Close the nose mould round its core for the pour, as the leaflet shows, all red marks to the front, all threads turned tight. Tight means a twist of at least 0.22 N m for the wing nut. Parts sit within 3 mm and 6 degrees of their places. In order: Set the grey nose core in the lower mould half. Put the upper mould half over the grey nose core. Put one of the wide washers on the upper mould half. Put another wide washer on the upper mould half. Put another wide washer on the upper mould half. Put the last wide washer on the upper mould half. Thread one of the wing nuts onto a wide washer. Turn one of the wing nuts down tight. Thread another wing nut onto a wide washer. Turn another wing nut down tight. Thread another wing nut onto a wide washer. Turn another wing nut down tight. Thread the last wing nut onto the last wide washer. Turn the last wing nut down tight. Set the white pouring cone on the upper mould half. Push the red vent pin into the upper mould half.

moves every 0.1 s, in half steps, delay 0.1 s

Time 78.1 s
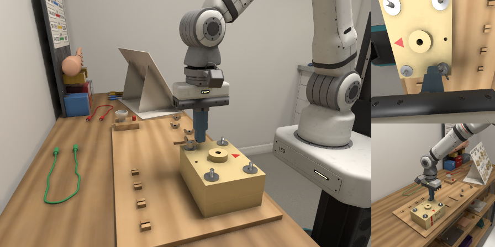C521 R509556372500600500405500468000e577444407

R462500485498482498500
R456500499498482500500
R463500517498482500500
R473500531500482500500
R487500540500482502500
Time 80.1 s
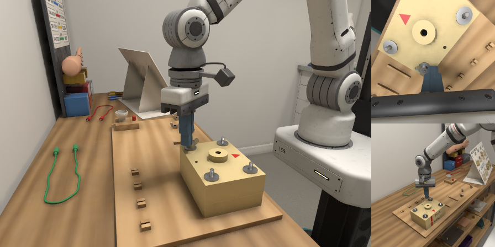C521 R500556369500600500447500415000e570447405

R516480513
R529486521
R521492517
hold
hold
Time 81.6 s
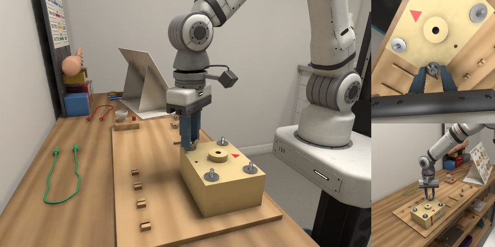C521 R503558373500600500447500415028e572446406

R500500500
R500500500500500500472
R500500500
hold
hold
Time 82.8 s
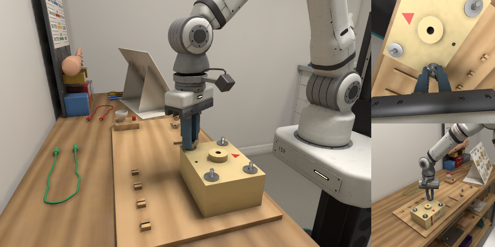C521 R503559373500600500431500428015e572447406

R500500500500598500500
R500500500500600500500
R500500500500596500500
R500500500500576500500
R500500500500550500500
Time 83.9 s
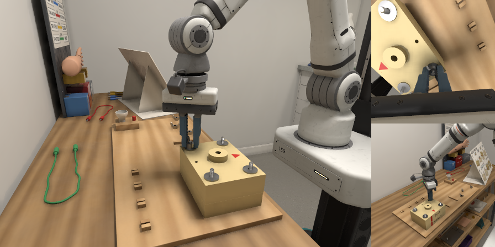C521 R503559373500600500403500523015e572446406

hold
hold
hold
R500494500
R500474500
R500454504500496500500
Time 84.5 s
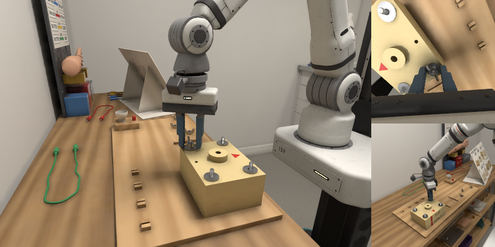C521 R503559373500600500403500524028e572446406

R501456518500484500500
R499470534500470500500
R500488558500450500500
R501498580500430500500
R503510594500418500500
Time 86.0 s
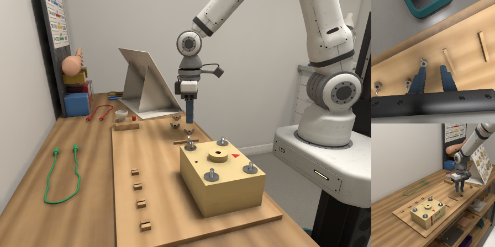C521 R504565432500600499498499400028e573444427

R500504510
hold
R500500500
R498502500
R500516500
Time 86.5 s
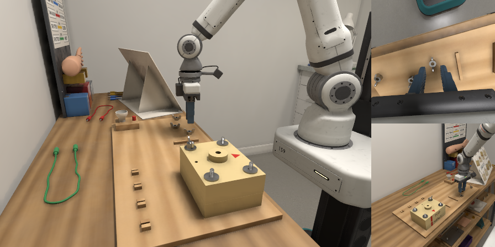C521 R504567436499600500511500401028e572445429

R500534502
R500542502
R500538502
R500530500
R500520500
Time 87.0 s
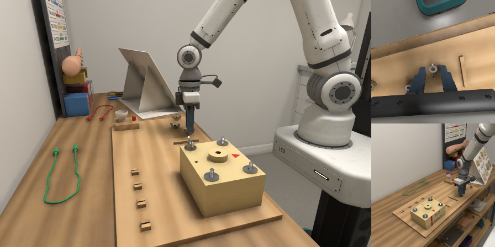C521 R504575436500600500511500401028e566447429

R500510500
R500502500
R500500500
R500500500500500498480
hold
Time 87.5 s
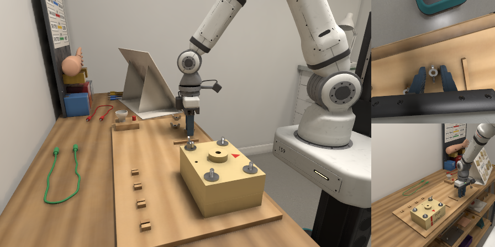C521 R504578436499600500511500401028e564448430

hold
R500500500
hold
hold
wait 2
R502480492500502500500
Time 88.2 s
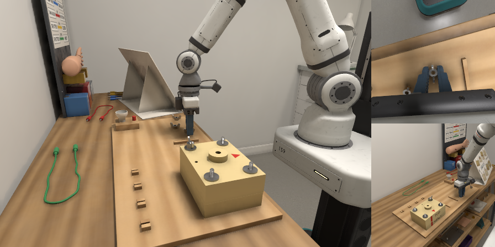C521 R504578436500600500511500401016e564448430

R505458482500508500500
R515454462500518502500
R520462441500528500500
R524466425500534500500
R527466419498536500500
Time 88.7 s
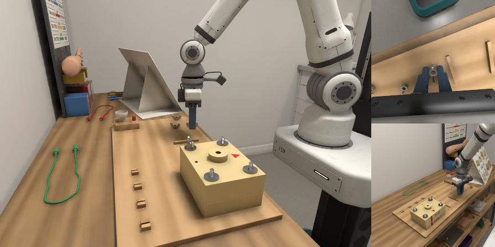C521 R507569428500600500498500400016e572445426

R529464417498538500500
R527462417500540498500
R527464415500540498500
R527464415498538500500
R527464417498538500500
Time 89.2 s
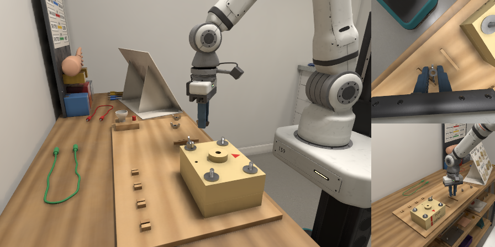C521 R514560406500600501463500407016e583441419

R527466417498538500500
R525476419500538500500
R524488425500536500500
R516498441498528498500
R511504462498518498500
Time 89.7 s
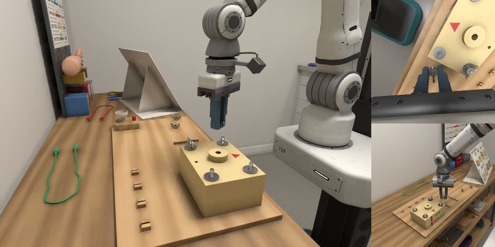C521 R521552384499600501434500425016e590440415

R505504482
hold
hold
hold
R502502500
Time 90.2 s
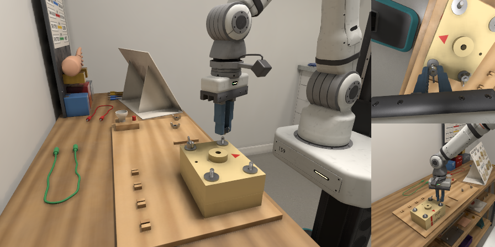C521 R522553379500600500428500431016e589440414

R502506498
R502508498
R500508500
R500506500
R500506500
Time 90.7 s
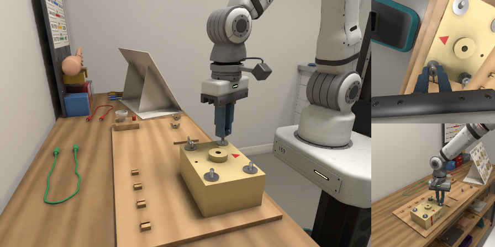C521 R523555379500600500428500431016e588440413

R500506500
R500508500
R502510500
R502510500
R500508500
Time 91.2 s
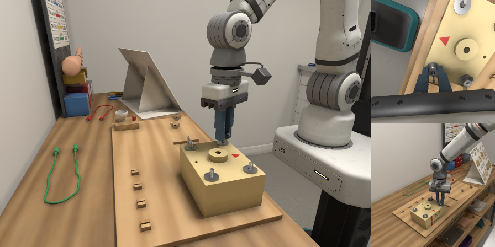C521 R523557379500600500428500431016e587440413

hold
hold
hold
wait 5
R500500500500540500500
R498500500500580500500
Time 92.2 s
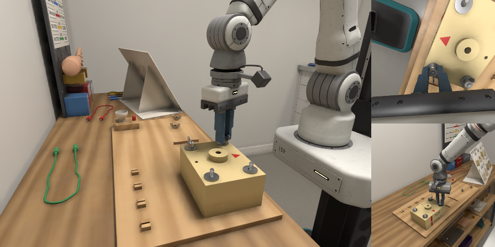C521 R523558379500600500428500431016e587441412

R498500500500600500500
R498500500500608502500
R498500500502612500500
R498500500502604500500
R500500500500566500500
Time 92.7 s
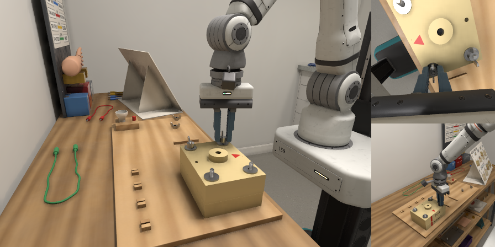C521 R523558379500600499401500513016e586441412

R500500500500524500500
hold
hold
R500500500500500500510
R500500500500500500509
hold
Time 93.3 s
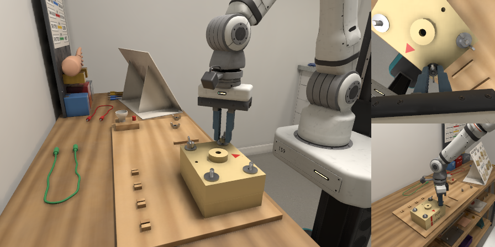C521 R522558379500600500409500541016e586441412

hold
R500496500
R500480500
R498464502500500500475
R488470512
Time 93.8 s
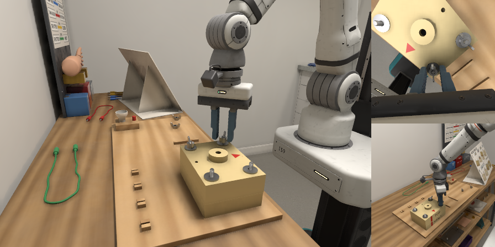C521 R522556379500600500409500541025e587440413

R479488521
R479510519
R490522512
R512518514500492502500
R529506517500486502500
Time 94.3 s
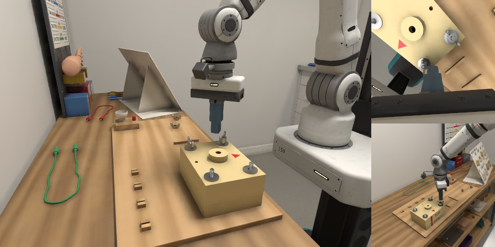C521 R519555382500600500409500541000e586441414

R538498507500482500500
R538498489500482500500
R533500473500482500500
R523500463500482500500
R501500458500482498500
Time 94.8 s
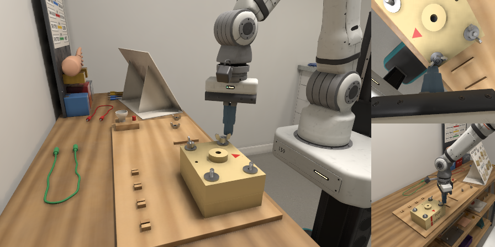C521 R527556382499600500404499527000e592439415

R483500459500482498500
R469500469500482500500
R462500485500482500500
R460500503498482500500
R461500517498482500500
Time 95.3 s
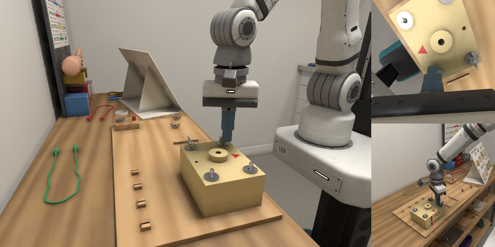C521 R523556374500600500401500510000e587441411

R473500533500482500500
R489500542500482502500
R507500542500482502500
R523500537500482500500
R537500523500482500500
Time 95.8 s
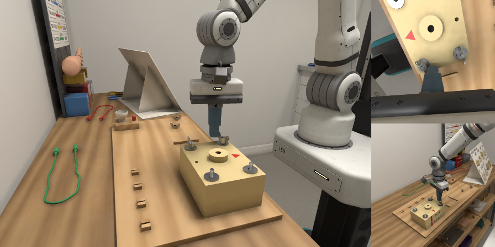C521 R518556381500600499400500493000e585441413

R542500507500482500500
R542498491502482500500
R533498475502482500500
R519500461500482500500
R503502458500482498500
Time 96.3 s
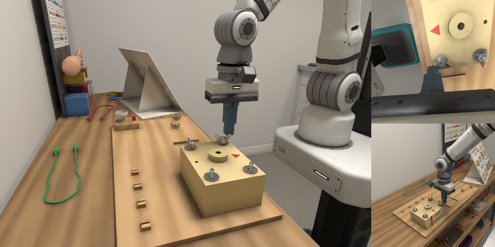C521 R527556382499600500403499477000e592439415

R485500460500482498500
R469500469498482500500
R462500485498482500500
R458500499500482500500
R463500519500482500500
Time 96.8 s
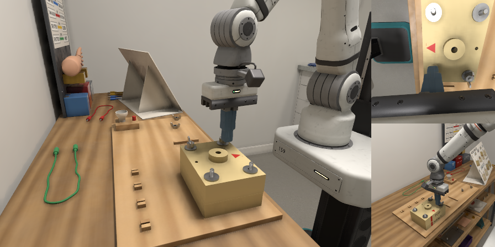C521 R523556374500600500408500460000e587441411

R471500533498482502500
R489500540500482502500
R505500542500482500500
R523500535500482500500
R537500525500482500500
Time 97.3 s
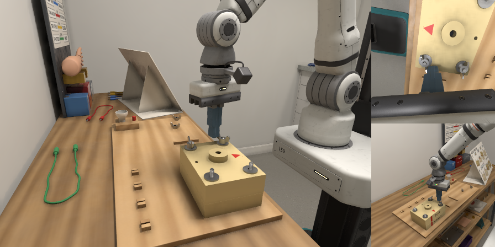C521 R518556381500600499416499445000e585441413

R542500509502482500500
R542498491502482500500
R533500473500482500500
R523500463500482498500
R503500458500482498500
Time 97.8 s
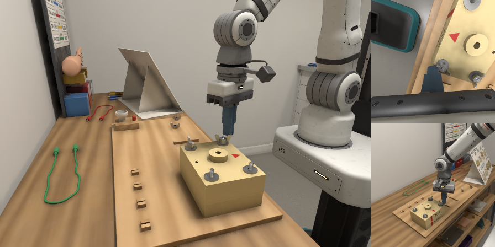C521 R527556382499600500427499432000e592439415

R485500460500482500500
R469500471500482500500
R461500483498482500500
R460500501498482500500
R467498517500482500500
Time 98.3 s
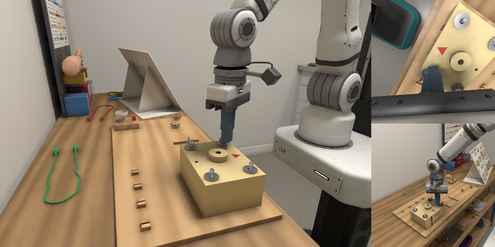C521 R523556373500600500439500421000e586441411

R478490515
R494482508500496500528
R516482513
R531486521
R523492517
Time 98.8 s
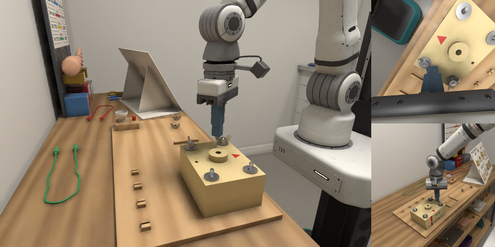C521 R520553377500600500446500416002e586441412

hold
hold
hold
hold
hold
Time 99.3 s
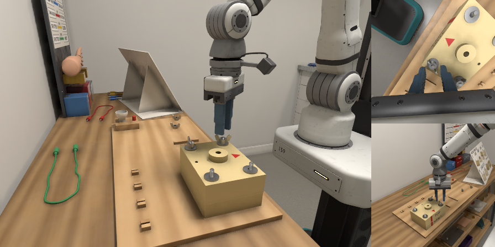C521 R522552379500600500446500416028e589440414

hold
R502512500500498500500
R502526500500496500500
R500532500
R500528500
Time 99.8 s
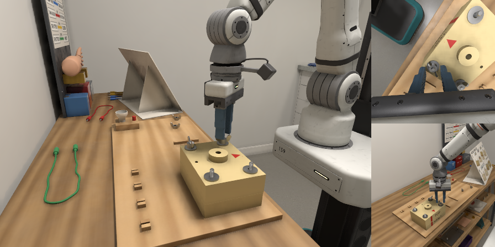C521 R523556379500600500448500415028e588440413

R502516502
hold
hold
R500498500500500500472
hold
R500500500
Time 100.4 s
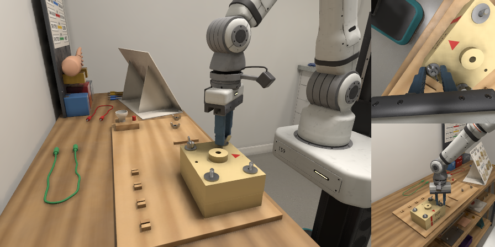C521 R523559379500600500448500415028e586441412

hold
hold
R500500500
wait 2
R500500500500542500500
R500500500500586502500
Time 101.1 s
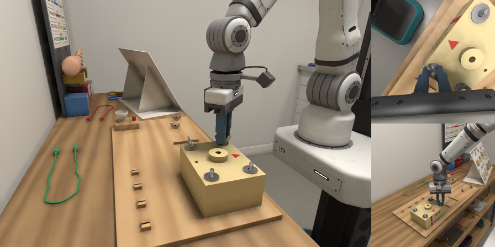C521 R523559379500600500448500415015e586441412

R500500500500602502500
R500500500500602500500
R500500500500604500500
R500500500500600500500
R500500500500578500500
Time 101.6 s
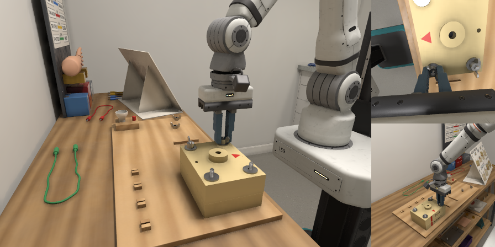C521 R523559379500600500401500486015e586441412

R500500500500550500500
R500500500500526500500
hold
hold
R500500500500504500513
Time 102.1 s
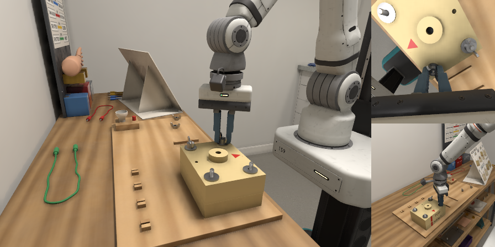C521 R523559379500600500403500526015e586441412

hold
hold
hold
R500496500
R500474502
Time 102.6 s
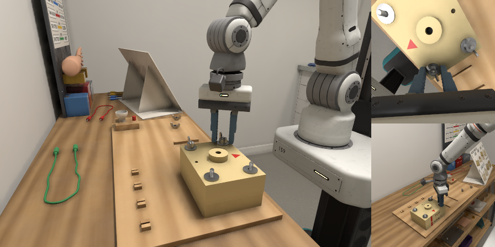C521 R523559379500600500404500527028e586441412

R498452504500498500500
R493454516500490500500
R485472532500480500500
R474488557500466500500
R466498577500454500500
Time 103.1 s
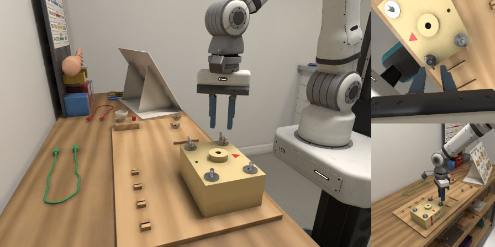C521 R521551383500600499402500520028e591439415

R461510589500446500500
R459518595500442500500
R457524597502442500500
R457528597502442500500
R457530595500442500500
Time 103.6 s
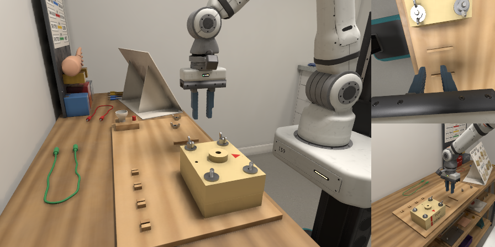C521 R511553406500600499404500472028e585440420

R457530597500442502500
R459530597502442502500
R459530595502442500500
R457530595500442500500
R459530593500444502500
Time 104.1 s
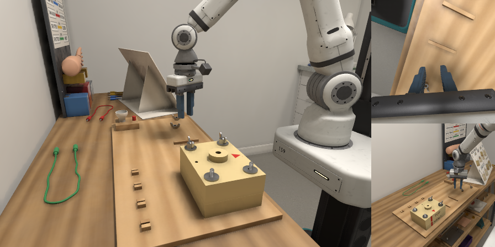C521 R500561432500600499432499426028e572445427

R466524577502452502500
R474518557502464502500
R485510530502482500500
hold
hold
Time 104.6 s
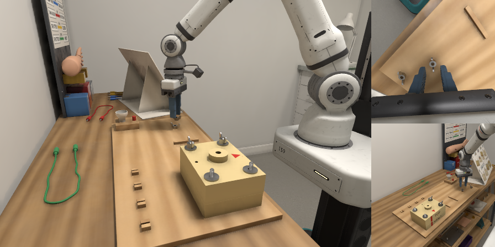C521 R492567450500600499464499407028e562450435

hold
R500516500500496500500
R498534500500494500500
R498542500500496500500
R500540500
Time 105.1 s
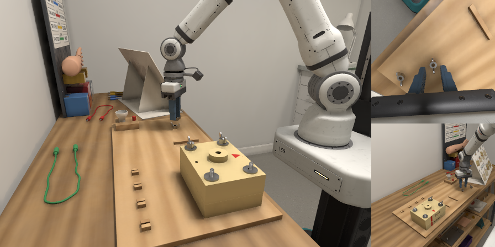C521 R491570450500600500466500406028e560451435

R502530500
R500522500
hold
hold
hold
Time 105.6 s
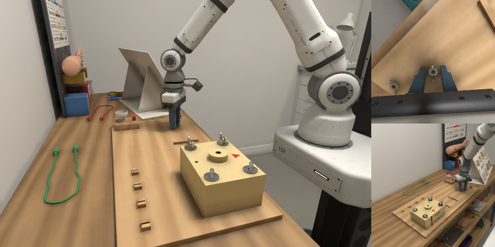C521 R491578450500600500467500406028e556454436

R500500500500498500480
hold
R500502500
hold
hold
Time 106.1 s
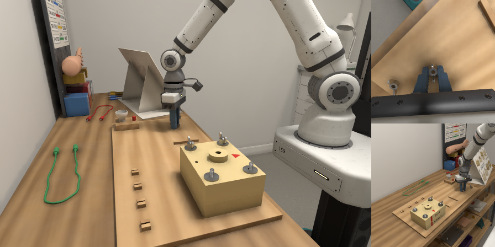C521 R491578450500600500468500405016e556454436

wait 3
R504480494500496500500
R507462484500490500500
R515458464500474502500
R522466443500456500500
R530470425500442500500
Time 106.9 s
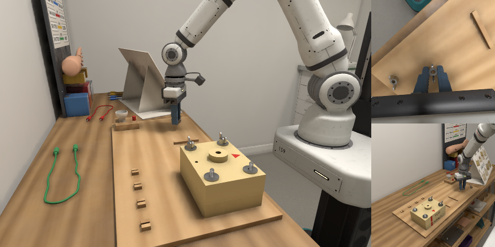C521 R493572446499600500477500403016e561450434

R535468415498434500500
R537466411498432500500
R537466409500432498500
R537468409500432498500
R535466409498430500500
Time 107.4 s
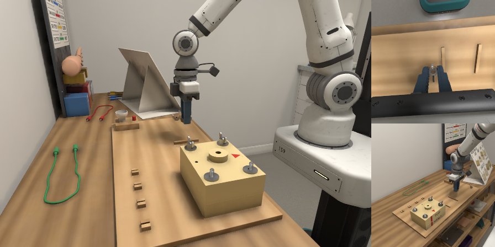C521 R502563423500600500535500406016e573444424

R537466411498430500500
R537466411498432500500
R535468409500432498500
R537470409500430498500
R537478407498428500500
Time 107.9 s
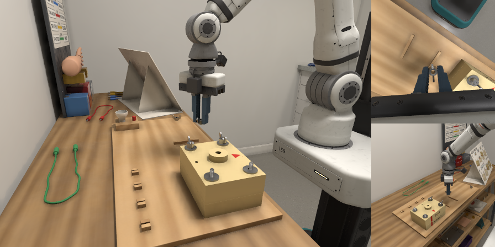C521 R512554399500600500585501447016e584441418

R537486407498428500500
R537492405498428498500
R537498403498428498500
R537502403500428500500
R537504405500428500500
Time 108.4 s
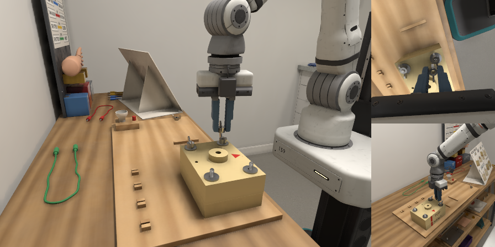C521 R522551373500600500599500512016e589440412

R535506409498430498500
R531506417498438498500
R524508439498454500500
R515508462498472500500
R505506484498486500500
